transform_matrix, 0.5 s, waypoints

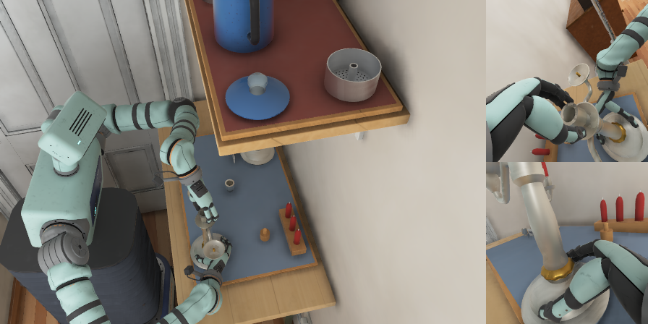R 467 -142 35, -40 77 -49, 86 51 9, 81, tips 14 -8 103, 20 89 104, 5 90 105. L 466 -137 236, 0 1 -100, -66 75 1, 38, tips 13 -14 104, 21 -65 105, 5 -65 106. Base. Camera 566 -798 1273, 1 63 -78, 100 -5 -3
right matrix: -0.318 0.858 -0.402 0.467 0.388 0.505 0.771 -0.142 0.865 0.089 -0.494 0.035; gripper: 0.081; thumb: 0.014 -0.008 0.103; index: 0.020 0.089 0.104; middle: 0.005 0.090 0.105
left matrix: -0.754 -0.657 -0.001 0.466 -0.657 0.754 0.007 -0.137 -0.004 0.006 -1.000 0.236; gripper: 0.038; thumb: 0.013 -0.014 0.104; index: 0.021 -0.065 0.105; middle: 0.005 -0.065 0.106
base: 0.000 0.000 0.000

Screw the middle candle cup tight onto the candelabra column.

right matrix: -0.301 0.863 -0.404 0.466 0.410 0.500 0.763 -0.143 0.861 0.064 -0.505 0.030; gripper: 0.070; thumb: 0.008 -0.004 0.103; index: 0.020 0.088 0.105; middle: 0.000 0.079 0.106
left matrix: 0.209 -0.978 -0.002 0.466 -0.978 -0.209 0.003 -0.138 -0.004 0.001 -1.000 0.237; gripper: 0.028; thumb: 0.013 -0.020 0.104; index: 0.020 -0.060 0.105; middle: 0.005 -0.059 0.106
base: 0.000 -0.001 0.000
